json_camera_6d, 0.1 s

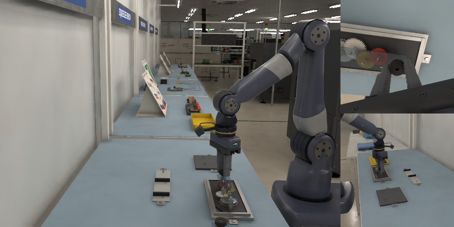R 173 186 1120, -1 98 21, -40 -20 89, 26. Camera 481, 2 -98 -21
{"arm": {"position": [0.173, 0.186, 1.120], "rotation": [-0.915, 0.079, -0.396, -0.403, -0.197, 0.894], "gripper": 0.026}}

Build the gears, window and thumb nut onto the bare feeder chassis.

{"arm": {"position": [0.172, 0.187, 1.120], "rotation": [-0.921, 0.074, -0.383, -0.390, -0.202, 0.899], "gripper": 0.000}}
